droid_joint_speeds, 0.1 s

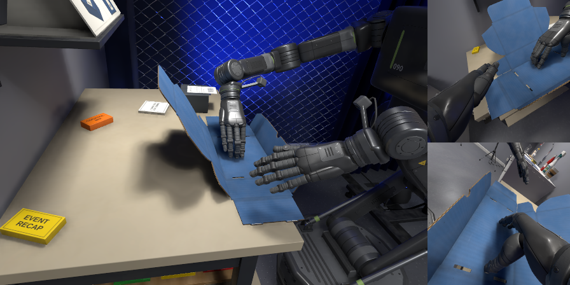R joints 68 19 -67 60 97 -67 -55, 550 -36 815, -7 5 -100, 10 99 4, 96, tips 14 -14 122, 21 106 124, 5 106 125, -13 107 122, -28 105 102. L joints 20 20 2 114 40 -86 13, 485 215 874, 4 -35 -93, -99 12 -9, 29, tips 55 -104 74, 27 -143 97, 5 -153 102, -18 -145 98, -39 -120 88. Torso joints 270. Base. Camera 780 648 1234, -19 -84 -50, -98 18 8

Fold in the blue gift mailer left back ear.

[0.00, 0.00, 0.00, 0.01, 0.00, 0.00, 0.00, 0.07, 0.000, 0.000, 0.000, 0.000, 0.000, 0.000, 0.000, 0.000, 0.000, 0.000, 0.000, 0.000, 0.000, 0.000, 0.000, 0.06, 0.00, 0.02, -0.09, 0.01, -0.01, 0.03, 0.69, 0.000, 0.000, 0.000, 0.000, 0.000, 0.000, 0.000, 0.000, 0.000, 0.000, 0.000, 0.000, 0.000, 0.000, 0.000, 0.001, 0.000, 0.000, 0.00]
